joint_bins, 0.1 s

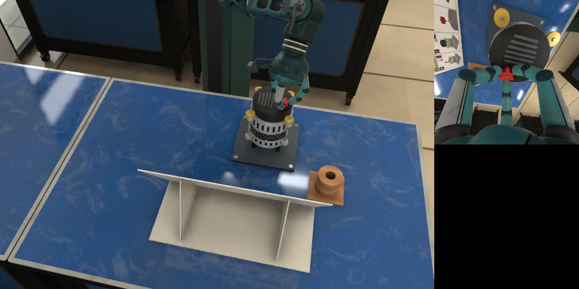R joints -99 46 62 -37 -92 -116, 55 557 211, -1 0 -100, -88 -48 0, 24, tips 0 -20 151, 18 10 152, -18 10 152. Torso joints 774. Base. Camera 614 1116 981, -33 -53 -78, -84 54 -1

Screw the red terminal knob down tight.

128 135 113 127 119 151 15 128 128 128 128 128 128 128 128 128 128 128 128 128
